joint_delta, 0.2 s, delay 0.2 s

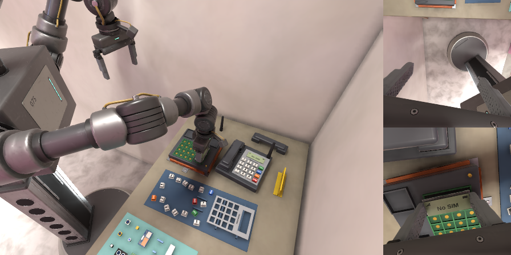R joints 101 1 -126 61 -59 28 13, 636 -92 62, -1 6 -100, -61 -79 -4, 73. L joints 148 12 -104 112 -65 52 145, 375 70 394, 0 0 -100, -76 -65 0, 110. Torso joints 746. Base. Camera 495 -614 754, 12 69 -71, 98 -19 -1

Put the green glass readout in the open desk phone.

R493501497498505496494498 B500500500
